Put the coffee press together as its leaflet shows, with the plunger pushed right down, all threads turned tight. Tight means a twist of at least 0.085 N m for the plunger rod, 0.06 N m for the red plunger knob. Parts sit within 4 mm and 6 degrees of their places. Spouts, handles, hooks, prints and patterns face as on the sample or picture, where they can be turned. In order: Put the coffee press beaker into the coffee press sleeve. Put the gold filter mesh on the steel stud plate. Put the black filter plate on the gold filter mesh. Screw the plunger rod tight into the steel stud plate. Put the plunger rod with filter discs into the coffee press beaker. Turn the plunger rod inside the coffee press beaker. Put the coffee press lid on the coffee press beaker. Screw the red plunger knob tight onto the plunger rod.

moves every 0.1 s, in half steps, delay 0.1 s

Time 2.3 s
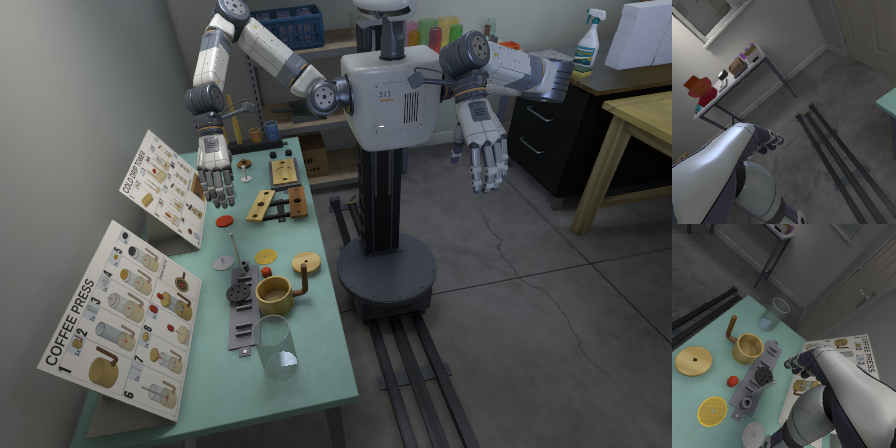C539 R422631456500600500517500402096t515488623i521606624m504606625r487607622l472604602e420552555 L557606417500600500483500598096t515512623i521394624m504394625r487393622l472396602e620587483

hold
R500496500 L500496500
R500488500e500488500 L500488500e500488500
R500476500e500476500 L500476500e500476500
R500464500e500462500 L500464500e500464500
R500454500e500456500 L500456500e500456500
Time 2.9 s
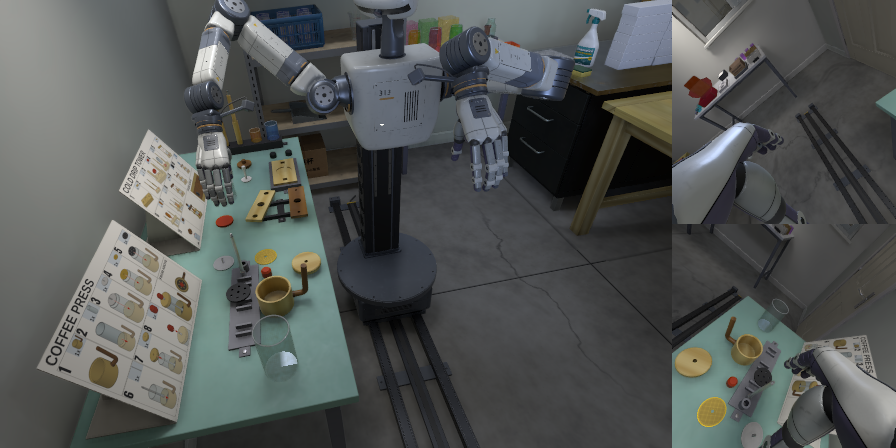C539 R421629456500600500517500402096t515488623i521606624m504606625r487607622l472604602e420550555 L557604417500600500483500598096t515512623i521394624m504394625r487393622l472396602e619585483

R500444500e502452501 L500446500e497450501
R500444500e502452504 L500444500e497448501
R500452500e502454501 L500450500e500452500
R500456500e500454500 L500454500e500454500
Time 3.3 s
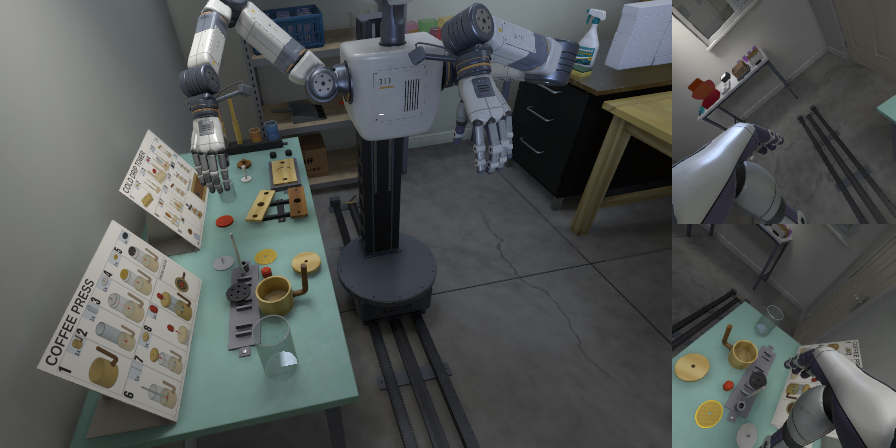C539 R422619456500600500517500402096t515488623i521606624m504606625r487607622l472604602e421541555 L557594417500600500483500598096t515512623i521394624m504394625r487393622l472396602e619576483

R500456500e500454500 L500456500e500456500
R500454500e500454500 L500454500e500456500
R500452500e500454500 L500454500e500454500
R500454500e500454500 L500456500e500454500
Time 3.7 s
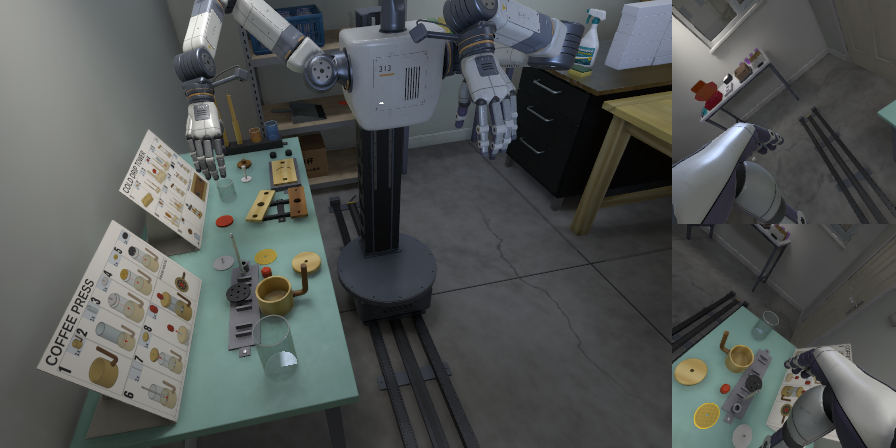C539 R422610456500600500517500402096t515488623i521606624m504606625r487607622l472604602e421532555 L557584417500600500483500598096t515512623i521394624m504394625r487393622l472396602e619567483

R500456500e500456500 L500456500e500456500
R500460500e498458499 L500458500e502458501
R500458500e498456499 L500456500e500456500
R500456500e500454500 L500454500e500454500
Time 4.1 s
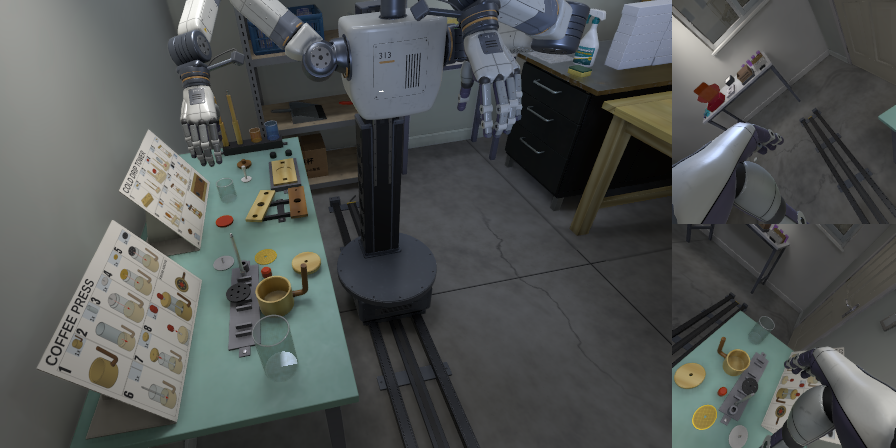C539 R422601456500600500517500402096t515488623i521606624m504606625r487607622l472604602e421523555 L557576417500600500483500598096t515512623i521394624m504394625r487393622l472396602e619558483

R500456500e500454500 L500456500e500456500
R500454500e500454500 L500454500e500454500
R500454500e500454500 L500456500e500454500
R500454500e500454500 L500454500e500454500
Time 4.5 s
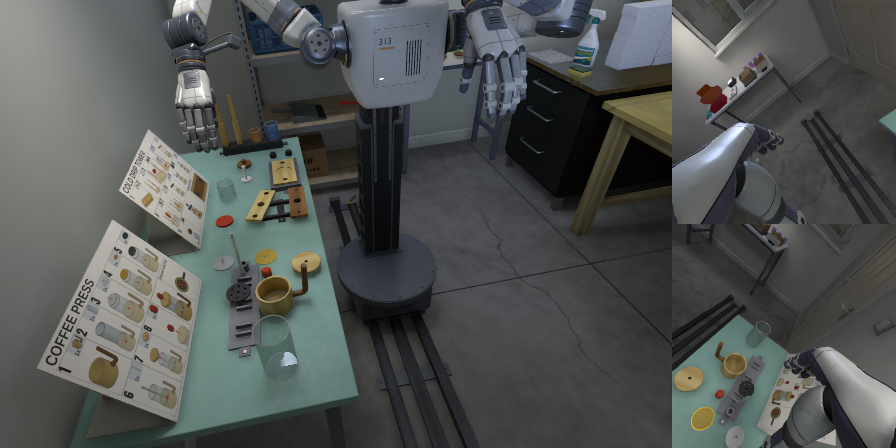C539 R422592456500600500517500402096t515488623i521606624m504606625r487607622l472604602e421514555 L557567417500600500483500598096t515512623i521394624m504394625r487393622l472396602e619549483

R500460500e498456499 L500460500e503458499
R500468500e496458495 L500468500e504462501
R500482500e498472496 L500482500
hold
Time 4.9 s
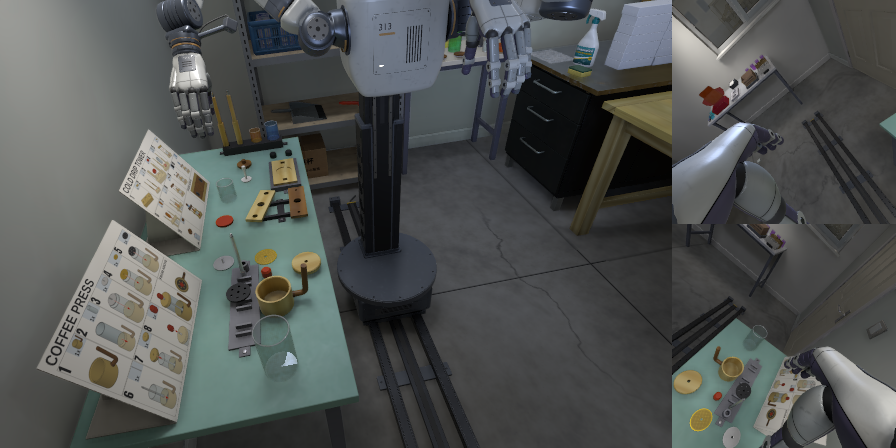C539 R422584456500600500517500402096t515488623i521606624m504606625r487607622l472604602e420505555 L557559417500600500483500598096t515512623i521394624m504394625r487393622l472396602e619540483

hold
hold
hold
hold
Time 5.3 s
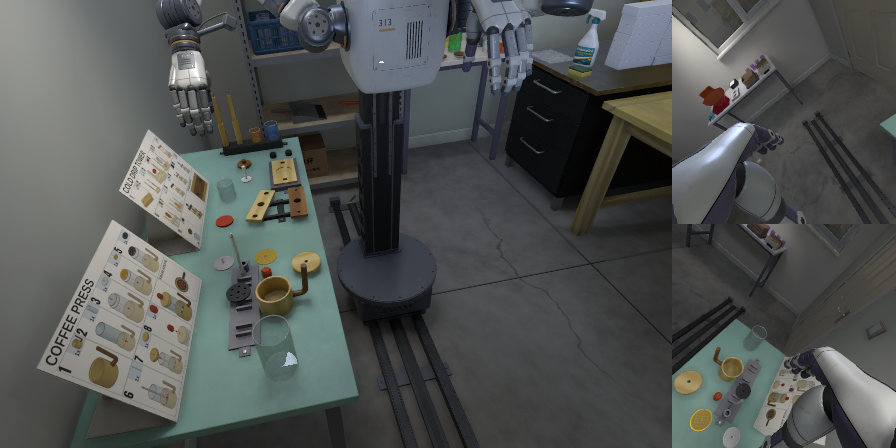C539 R422583456500600500517500402096t515488623i521606624m504606625r487607622l472604602e420504555 L557558417500600500483500598096t515512623i521394624m504394625r487393622l472396602e620539483

B502500503
B508500515
B517500532
B526499549
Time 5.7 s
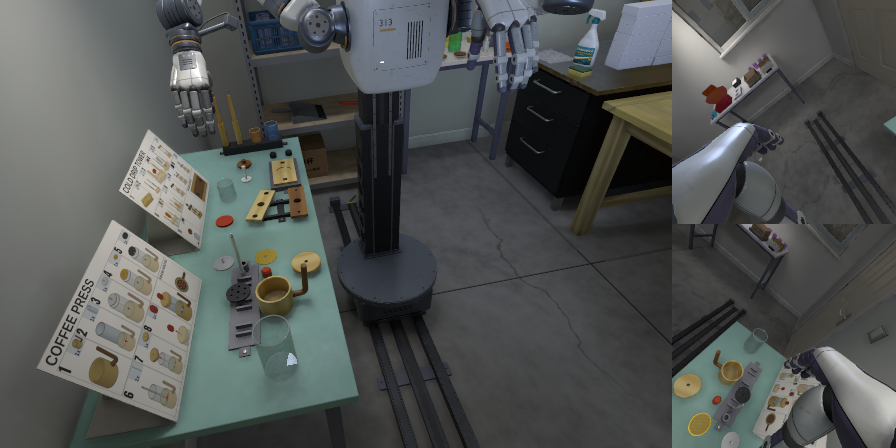C539 R425583452500600500520499402096t515488623i521606624m504606625r487607622l472604602e421504552 L561557417500600500480500598096t515512623i521394624m504394625r487393622l472396602e621539483

B532498559
B533498561
B530497556
B522496543
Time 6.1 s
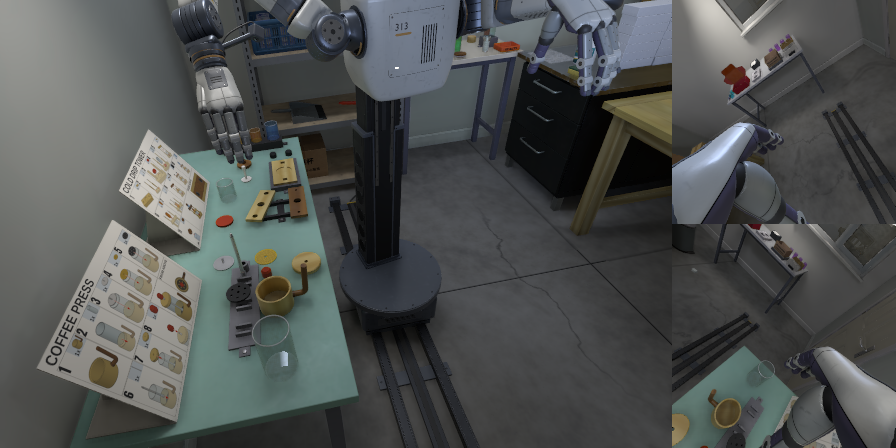C539 R449584420500600501536501407096t515488623i521606624m504606625r487607622l472604602e427504522 L590558409500600500463500593096t515512623i521394624m504394625r487393622l472396602e636539486

B513497526
hold
hold
hold
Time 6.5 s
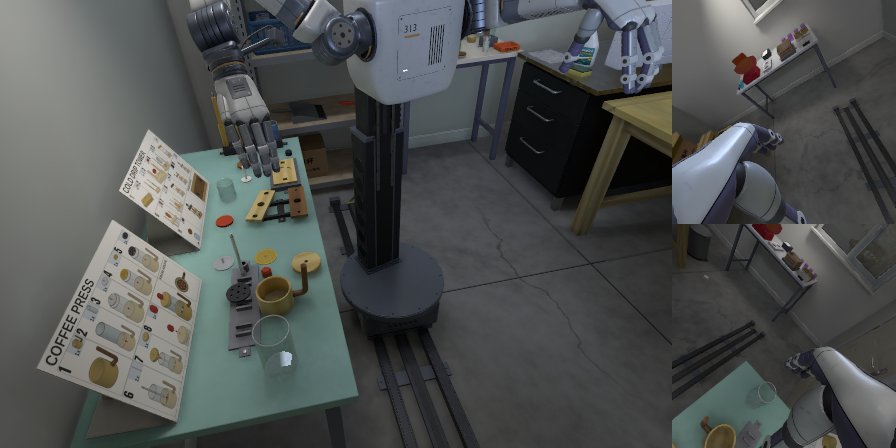C539 R459583410500600500543500410096t515488623i521606624m504606625r487607622l472604602e431504505 L600558408500600500457500591096t515512623i521394624m504394625r487393622l472396602e643539488

hold
hold
hold
hold
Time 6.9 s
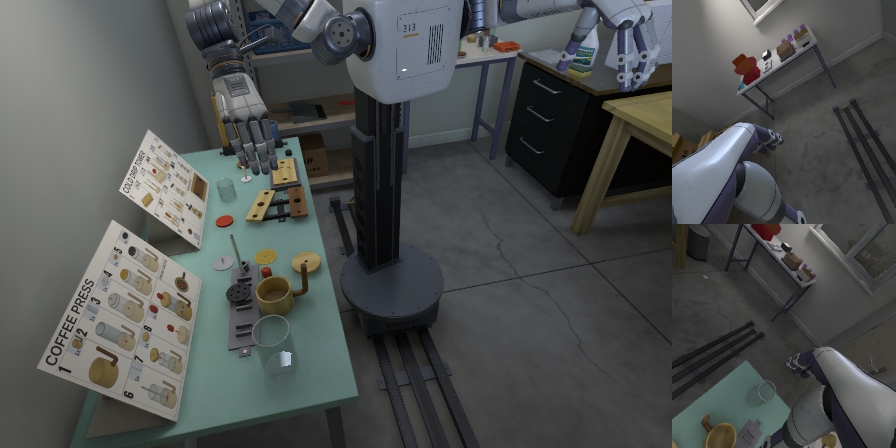C539 R458583411500600500542500409096t515488623i521606624m504606625r487607622l472604602e431504506 L599558409500600500458500591096t515512623i521394624m504394625r487393622l472396602e642539488

hold
hold
hold
hold
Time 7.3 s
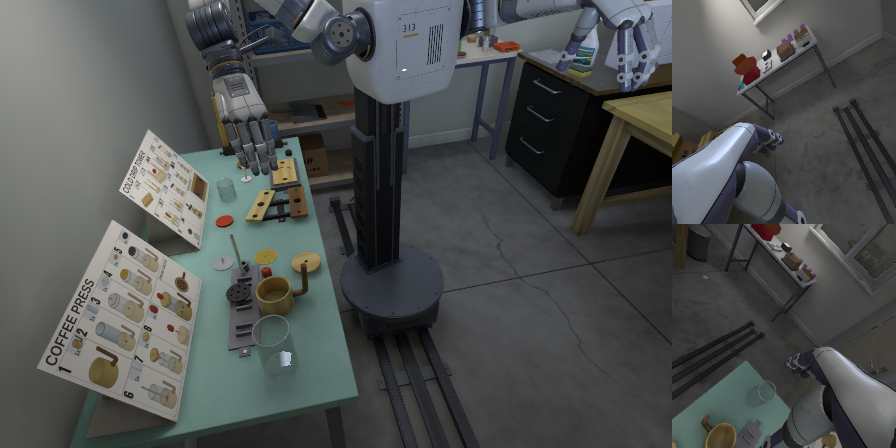C539 R458583411500600500542500409096t515488623i521606624m504606625r487607622l472604602e431504506 L599558409500600500458500591096t515512623i521394624m504394625r487393622l472396602e642539488

R501500498
R503498495498500499500
R510496488493500496500
R518494476489500491500e495506489
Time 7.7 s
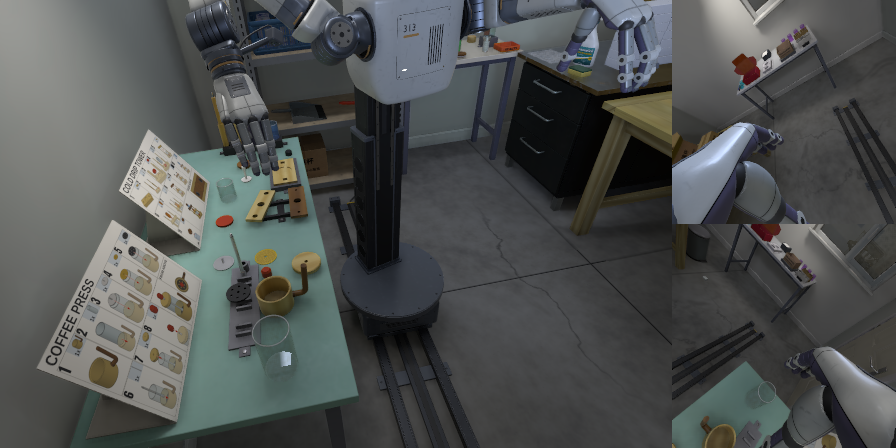C539 R459583410501600499542499409096t515488623i521606624m504606625r487607622l472604602e431504506 L599558409500600500458500591096t515512623i521394624m504394625r487393622l472396602e642539488

R528490465486500488500e494508484
R534486455481500485500e491512477
R539480444477502480500e488516475
R541474438472504477500e487520472
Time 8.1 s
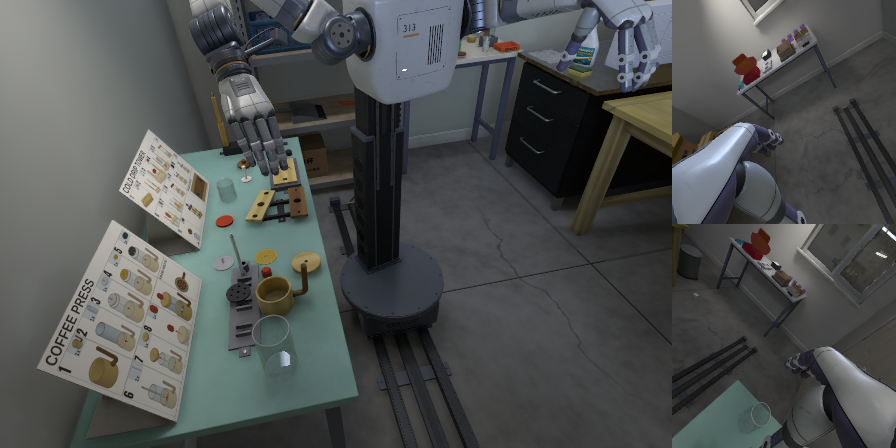C539 R465581403509599489542486410096t515488623i521606624m504606625r487607622l472604602e430506503 L599558409500600500458500591096t515512623i521394624m504394625r487393622l472396602e642539488

R541470431470508476500e485524468
R537466426467512474500e483530465
R530462422467516471500e482534462
R521462418467524471500e481538459
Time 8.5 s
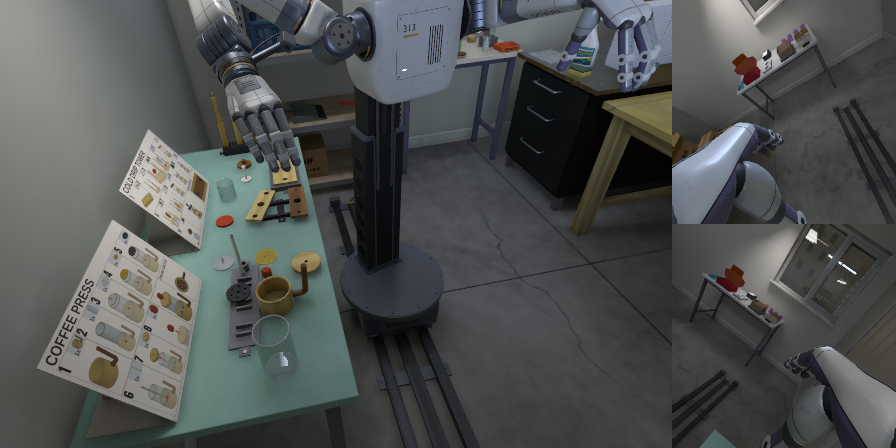C539 R473574388525591468532461414096t515488623i521606624m504606625r487607622l472604602e427510497 L599558409500600500458500591096t515512623i521394624m504394625r487393622l472396602e642539488

R506464418468532472500e481542456
R492470421471538471500e481546456
R476478424475546472500e482552455
R457496431484552473500e482558455
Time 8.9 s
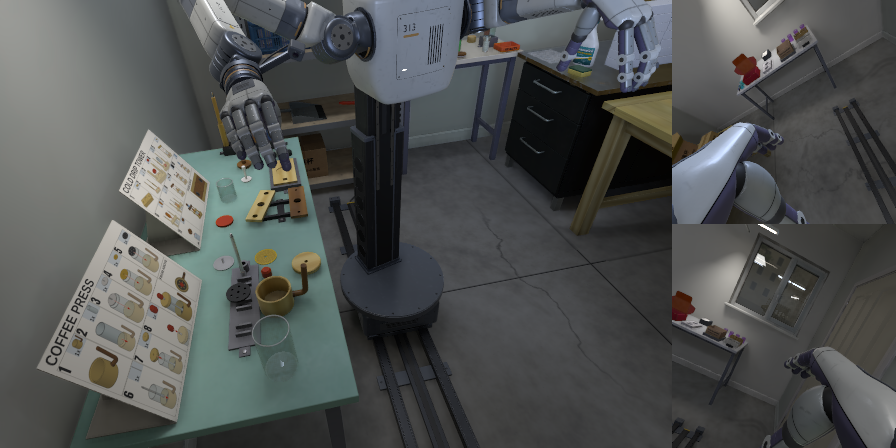C539 R474567371531577444504440420096t515488623i521606624m504606625r487607622l472604602e424517488 L599558409500600500458500591096t515512623i521394624m504394625r487393622l472396602e642539488

R443516441494558477500e484562456
R441536452501558484500e481578452
R454544460507548497500e483594450
R473548465512534508500e485608450
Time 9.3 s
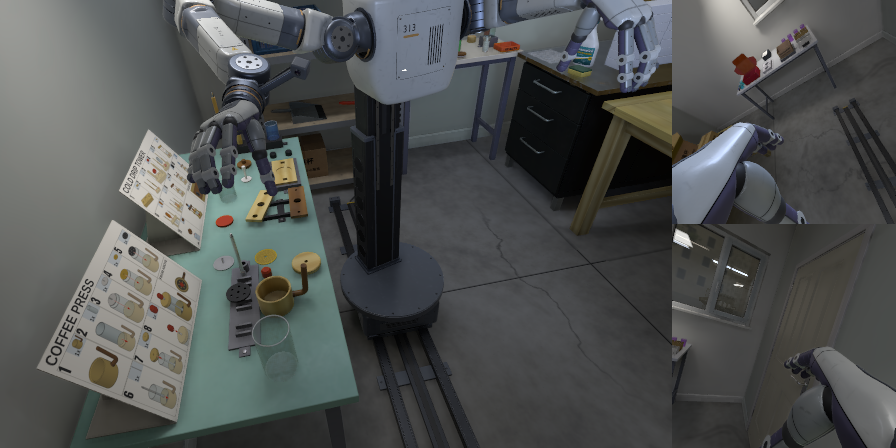C539 R463570359518571432466440428096t515488623i521606624m504606625r487607622l472604602e421530479 L599558409500600500458500591096t515512623i521394624m504394625r487393622l472396602e642539488

R484552473519522515500e490620453
R487562484526516515500e495626461
R488568492533510515500e503626466
R494568498533500515500e514618471
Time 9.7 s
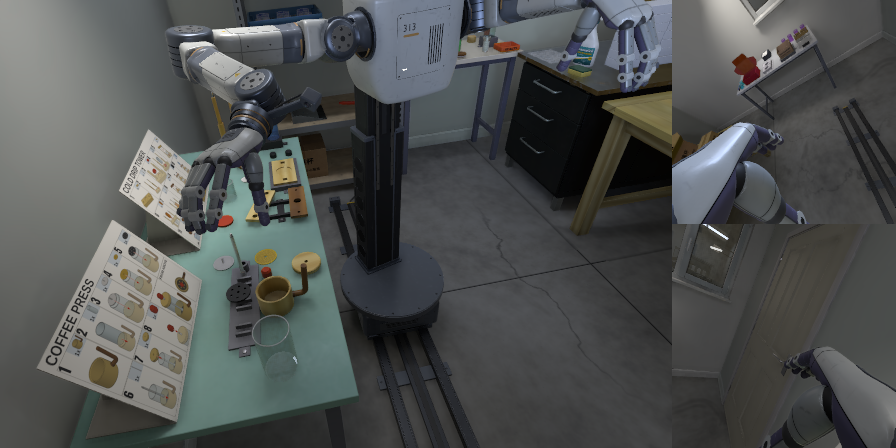C539 R459582355502581442460447425096t515488623i521606624m504606625r487607622l472604602e418552470 L599558409500600500458500591096t515512623i521394624m504394625r487393622l472396602e642539488

R497562501532492516500e520616477
R498558503529488514500e523608484
R498556506529484514500e529600485
R498562511528480511500e533598490
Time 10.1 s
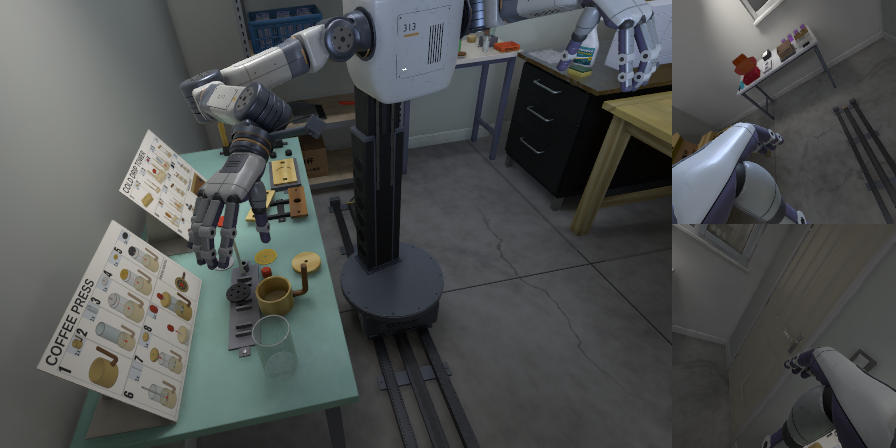C539 R458594356496592460468461414096t515488623i521606624m504606625r487607622l472604602e422575465 L599558409500600500458500591096t515512623i521394624m504394625r487393622l472396602e642539488

R498562513528478509500e538594494
R501566517527476506500e541590496
R504566519527476506500e540578498
R507564522524474504500e540570500
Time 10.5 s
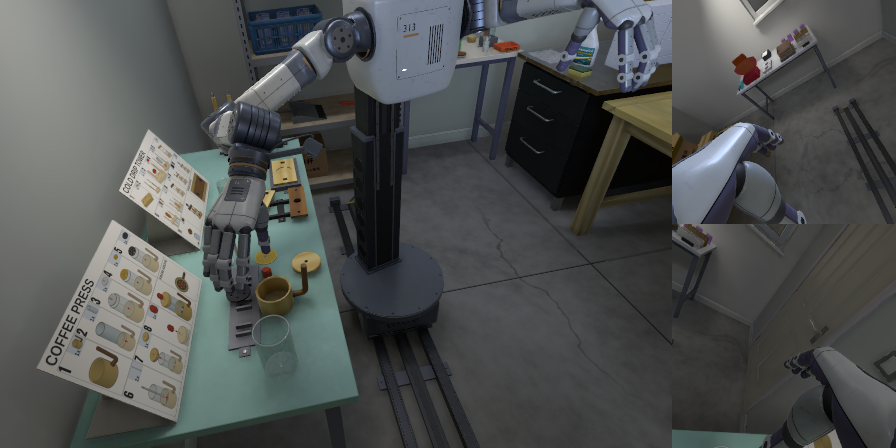C539 R458607360496597478484477404096t515488623i521606624m504606625r487607622l472604602e429593464 L599558409500600500458500591096t515512623i521394624m504394625r487393622l472396602e642539488

R507562522521474502500e539564502
R509558523519474500500e540558505
R510554521517476499500e538550504
R511548519513478499500e534542503
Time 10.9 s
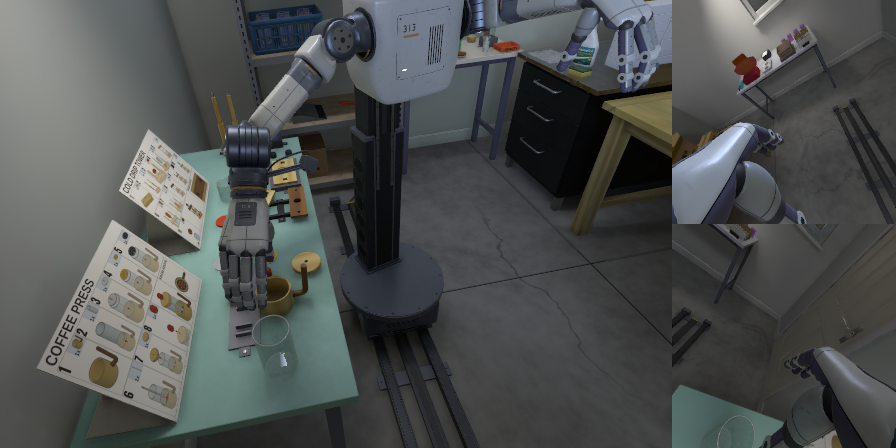C539 R460619365497600491502492400096t515488623i521606624m504606625r487607622l472604602e437607464 L599558409500600500458500591096t515512623i521394624m504394625r487393622l472396602e642539488

R510542518511482498500e528536504
R509536515508484498500e524530504
R507526512506488499500e521522502
R506520509506490499500e515516503
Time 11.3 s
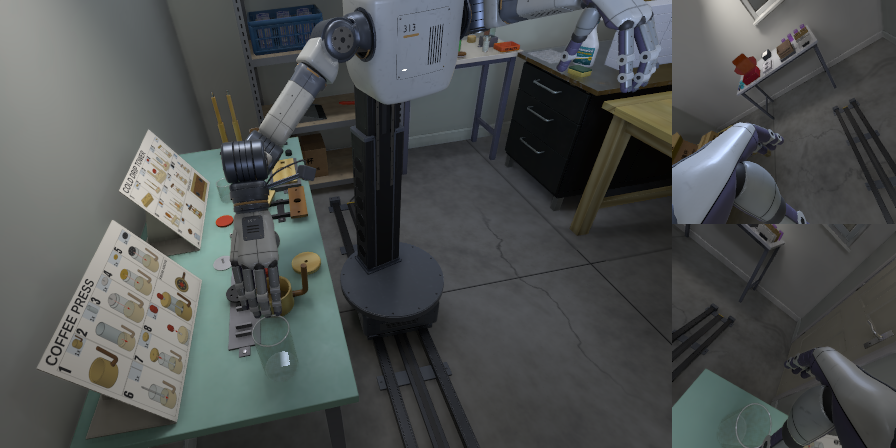C539 R462627368499600498514498401096t515488623i521606624m504606625r487607622l472604602e443614465 L599558409500600500458500591096t515512623i521394624m504394625r487393622l472396602e642539488

R503510507e509508501
hold
hold
R500500500
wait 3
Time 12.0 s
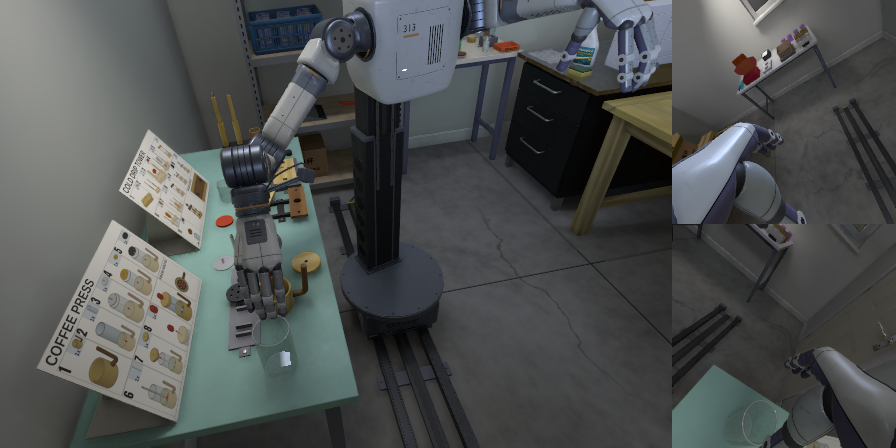C539 R462629369500600500517500401096t515488623i521606624m504606625r487607622l472604602e445616466 L599558409500600500458500591096t515512623i521394624m504394625r487393622l472396602e642539488

Ri501500500r500494501l500499501
Ri502500500m501500500r500467498l502482507
Rm502500500r502439474l505451500
Ri502500500r502446453l507438474
Rr504471452l505458454
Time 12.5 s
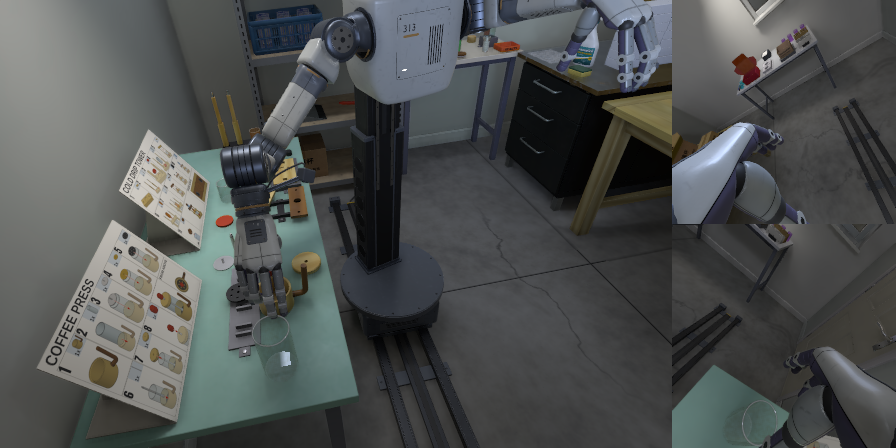C539 R462629369500600500517500401096t515488623i523606624m505606625r486555608l474567608e445616466 L599558409500600500458500591096t515512623i521394624m504394625r487393622l472396602e642539488

Rr502495473l504485462
Rr500499489l500501482
Rr500500495l500501494
R496512499t500505501i500495501m500495500l500500496
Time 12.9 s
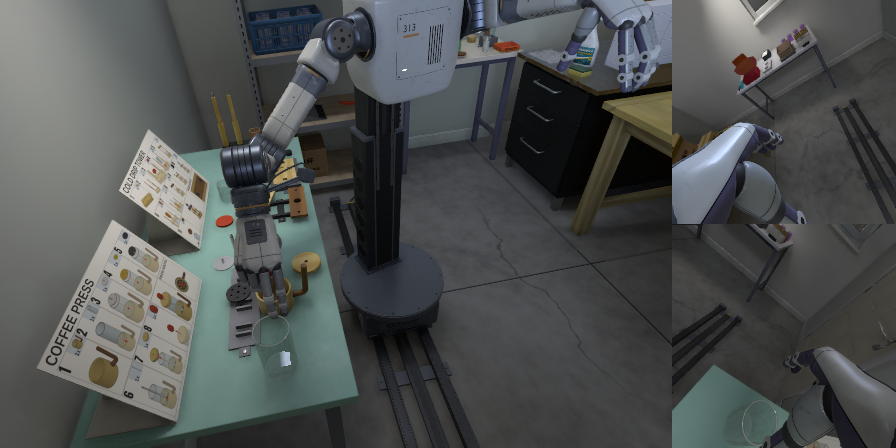C539 R462629369500600500517500401096t515488623i524605624m506606625r490540568l478539563e445616466 L599558409500600500458500591096t515512623i521394624m504394625r487393622l472396602e642539488

R487536498
R476566496t500504501m500496500
R466590494
R463594495
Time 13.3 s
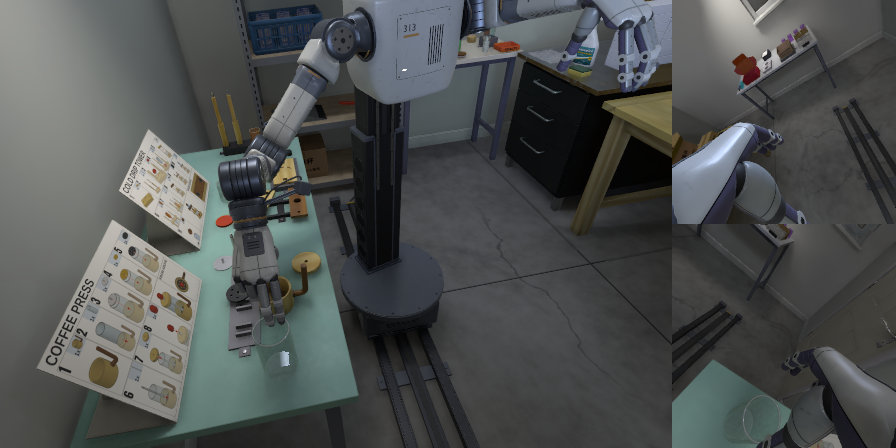C539 R459638369500600500517500401093t515493624i524600625m506602625r490540566l478539560e445618468 L599558409500600500458500591096t515512623i521394624m504394625r487393622l472396602e642539488

R469580496
R481550497
R493524500
hold
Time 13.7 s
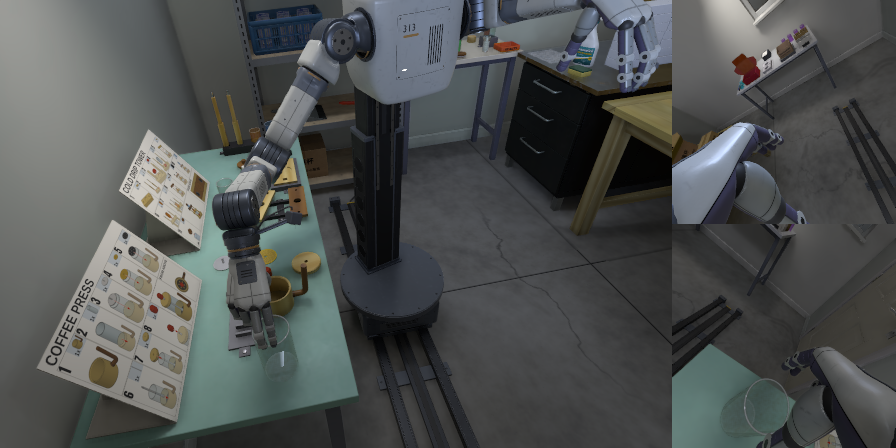C539 R454652368500600500517500401093t515493624i524600625m506601625r490540566l478539560e446621471 L599558409500600500458500591096t515512623i521394624m504394625r487393622l472396602e642539488

R500500500
hold
R500502500
R503516499
R504534501
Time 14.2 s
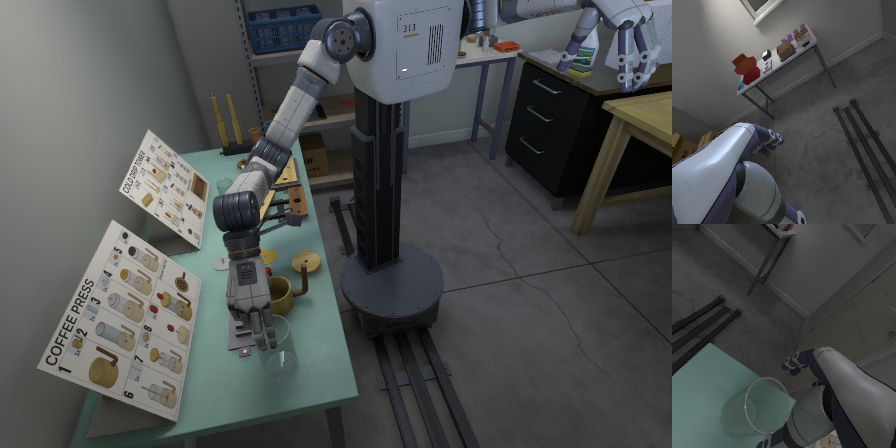C539 R454652368500600500517500401093t515493624i524600625m506601625r490540566l478539560e446621471 L599558409500600500458500591096t515512623i521394624m504394625r487393622l472396602e642539488

R502546501
R500546500
R500536500
R500528500
